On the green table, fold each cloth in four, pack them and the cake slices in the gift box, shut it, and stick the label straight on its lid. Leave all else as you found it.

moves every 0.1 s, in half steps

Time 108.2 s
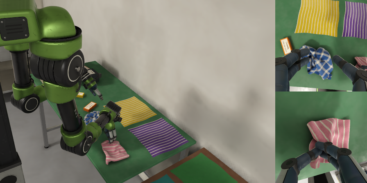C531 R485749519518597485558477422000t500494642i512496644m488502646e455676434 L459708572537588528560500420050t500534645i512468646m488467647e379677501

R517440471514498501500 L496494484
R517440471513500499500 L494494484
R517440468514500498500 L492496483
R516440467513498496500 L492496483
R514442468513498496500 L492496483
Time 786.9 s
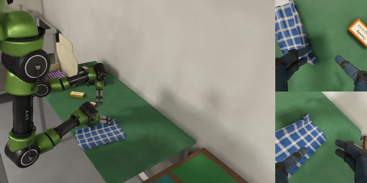C531 R472728530553564555583449479060t500461645i512538646m488538647e402688429 L457729590501598483484517597060t500539646i512462646m488462647e381683547

R537496488504464466500 L485486498496514498500
R535496487504466466500 L486488497496514498500
R533494489503466465500 L487490495496512498500
R530494489502466466500 L488490492496514498500
R529494487502464466500 L488490492496514498500
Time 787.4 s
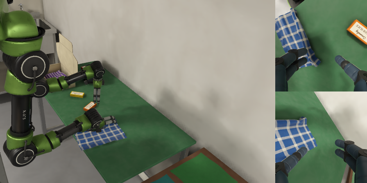C531 R480727528551549571571430498060t500461645i512538646m488538647e399687430 L454727589500598479494520598060t500539646i512462646m488462647e378684547

R529494487500464467500 L488490492496514498500
R529494487500464467500 L488490492497514497500
R527494488499466466500 L486492491497514497500
R525494488499466466500 L486494491497514497500
R522494488499466466500 L488494492497514497500
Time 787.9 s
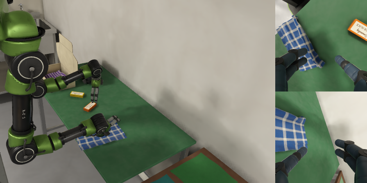C531 R486726526541538583550415514060t500461645i512538646m488538647e400688434 L452725588499597477505523597060t500539646i512462646m488462647e375685546

R519494488499464466500 L489492491497514497500
R515494492499464466500 L489492491497514497500
R509494495497464467500 L489494491497514497500
R504494496496466469500 L489496491497516497500
R503496497496466469500 L490494492499516499500
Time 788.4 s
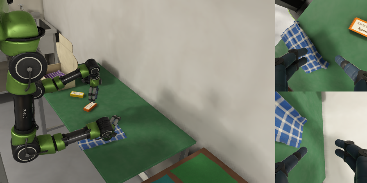C531 R489724525526531592523406525060t500461645i512538646m488538647e402688437 L450724586499597475516524596060t500539646i512462646m488462647e373686545

R501494499494464467500 L492494491499516499500
R501494499494464467500 L493494490500514497500
R501494499494464467500 L494496487499514496500
R501496499493466469500 L495496486499514496500
R501496499493466469500 L495496486499516496500
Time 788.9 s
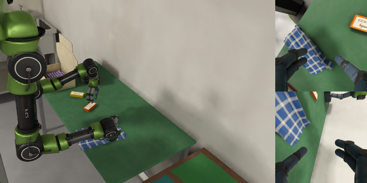C531 R489724525508530595493405531060t500461645i512538646m488538647e405689439 L449723584498597475527525593060t500539646i512462646m488462647e370687544

R500496500493464469500 L496496487500516497500
R500496500493464469500 L496498487500516497500
R500496500492464467500 L496498487500514497500
R500496500492464467500 L498498486502514496500
R499498501490466468500 L499498487502514496500
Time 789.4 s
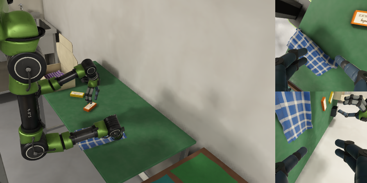C531 R489723525491536593463412530060t500461645i512538646m488538647e409689441 L448723582497597475538524590060t500539646i512462646m488462647e368687542

R497498503487466468500 L501498486502516496500
R497496506487466468500 L501498486502516496500
R495496507487464468500 L499500484502516496500
R494496508490464468500 L501500483502514496500
R494496508490464468500 L501500483502514496500
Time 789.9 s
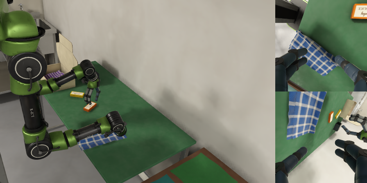C531 R488723526477547585437426524060t500461645i512538646m488538647e413689443 L449723579497597477548521585060t500539646i512462646m488462647e366688541

R494496508487466468500 L502498482502514496500
R494496508486466470500 L502498482502516496500
R491498508486466470500 L502498482503516494500
R488498508484466471500 L502500482503516494500
R485498508483466470500 L501500480504516496500
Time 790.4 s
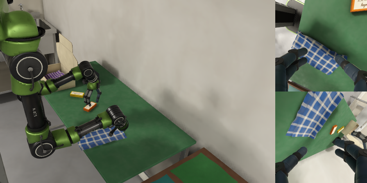C531 R487723527470560574419443513060t500461645i512538646m488538647e416689444 L450723575498598479557519580060t500539646i512462646m488462647e364688539

R484496509483466470500 L502500479504514496500
R481498509483466470500 L502500479504514496500
R481498509483466470500 L504502480503514494500
R481498509483466470500 L502502482503516494500
R481498512481466471500 L504502480504516496500
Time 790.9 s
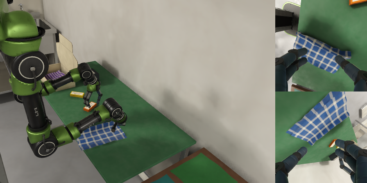C531 R483723529468577556406465495060t500461645i512538646m488538647e417689445 L451723571499598482567514573060t500539646i512462646m488462647e362689538

R480498513481466471500 L504500480506516495500
R478500515480468472500 L504500480506514495500
R478500515479468471500 L504502480506514495500
R475500514479468471500 L504502480506514495500
R475500514479466471500 L505502482506516495500
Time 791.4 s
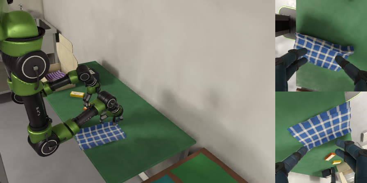C531 R479724532475590536405483475060t500461645i512538646m488538647e417689447 L452724567500599487575508565060t500539646i512462646m488462647e359689536

R475498514477468472500 L506502483506516495500
R475498514477468472500 L506500483506516495500
R474498513476468473500 L508500482506514495500
R473498512477468475500 L509498481507514493500
R477498507480474478500 L509498483506512495500
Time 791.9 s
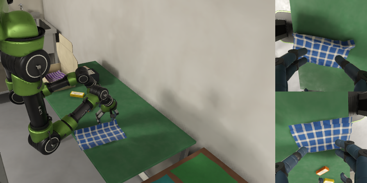C531 R475724534488598515411496455060t500461645i512538646m488538647e418689449 L454724564503600491582503557060t500539646i512462646m488462647e357689535

R481498506484480482500 L505498487504510496500
R489498502491488490500
L499500496501502499500
hold
hold
